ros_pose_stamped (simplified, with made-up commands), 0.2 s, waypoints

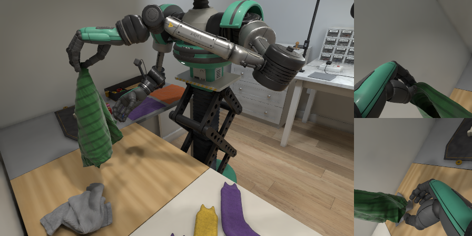R 461 -16 974, 75 59 -30, 48 -80 -36, 34, tips 15 22 124, 21 72 125, 4 71 125, -12 72 122, -28 74 109. L 578 59 1193, 45 -35 -82, -65 51 -57, 0, tips 15 -48 121, 18 -59 125, 4 -57 125, -12 -52 122, -28 -53 109. Base. Camera 772 616 1330, -59 -63 -50, -71 70 -5
right_pose: {position: {x: 0.4612, y: -0.0161, z: 0.9740}, orientation: {x: -0.800, y: -0.112, z: -0.509, w: 0.297}}
right_gripper: {position: 0.0340}
right_thumb: {thumb_x: 0.0151, thumb_y: 0.0221, thumb_z: 0.1245}
right_index: {index_x: 0.0211, index_y: 0.0716, index_z: 0.1249}
right_middle: {middle_x: 0.0038, middle_y: 0.0708, middle_z: 0.1248}
right_ring: {ring_x: -0.0120, ring_y: 0.0724, ring_z: 0.1217}
right_little: {little_x: -0.0275, little_y: 0.0740, little_z: 0.1093}
left_pose: {position: {x: 0.5780, y: 0.0595, z: 1.1926}, orientation: {x: -0.418, y: 0.858, z: -0.269, w: 0.131}}
left_gripper: {position: 0.0000}
left_thumb: {thumb_x: 0.0147, thumb_y: -0.0476, thumb_z: 0.1212}
left_index: {index_x: 0.0176, index_y: -0.0594, index_z: 0.1255}
left_middle: {middle_x: 0.0036, middle_y: -0.0565, middle_z: 0.1250}
left_ring: {ring_x: -0.0124, ring_y: -0.0519, ring_z: 0.1218}
left_little: {little_x: -0.0278, little_y: -0.0534, little_z: 0.1094}
base: {forward: 0.0000, left: 0.0000, turn_left: 0.000}

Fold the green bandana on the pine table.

right_pose: {position: {x: 0.4654, y: -0.0151, z: 0.9746}, orientation: {x: -0.800, y: -0.112, z: -0.509, w: 0.297}}
right_gripper: {position: 0.0339}
right_thumb: {thumb_x: 0.0151, thumb_y: 0.0222, thumb_z: 0.1239}
right_index: {index_x: 0.0210, index_y: 0.0717, index_z: 0.1250}
right_middle: {middle_x: 0.0038, middle_y: 0.0709, middle_z: 0.1248}
right_ring: {ring_x: -0.0121, ring_y: 0.0724, ring_z: 0.1217}
right_little: {little_x: -0.0275, little_y: 0.0739, little_z: 0.1093}
left_pose: {position: {x: 0.5779, y: 0.0595, z: 1.1926}, orientation: {x: -0.418, y: 0.858, z: -0.269, w: 0.131}}
left_thumb: {thumb_x: 0.0206, thumb_y: -0.0764, thumb_z: 0.1031}
left_index: {index_x: 0.0200, index_y: -0.0357, index_z: 0.1150}
left_middle: {middle_x: 0.0051, middle_y: -0.0454, middle_z: 0.1195}
left_ring: {ring_x: -0.0124, ring_y: -0.0518, ring_z: 0.1218}
left_little: {little_x: -0.0277, little_y: -0.0533, little_z: 0.1094}
base: {forward: 0.0000, left: -0.0001, turn_left: 0.000}
